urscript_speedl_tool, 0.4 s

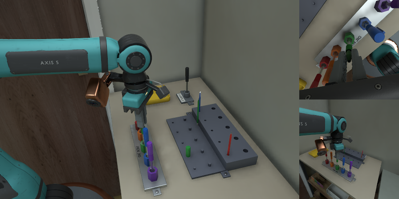R -60 461 569, 0 100 1, -36 1 -93, 11. Camera 597, -4 56 83, 100 8 0

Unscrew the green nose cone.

speedl(in_tool([0.000, 0.000, 0.000, -0.01, -0.01, -0.39]), a=5)
rq_move(211)
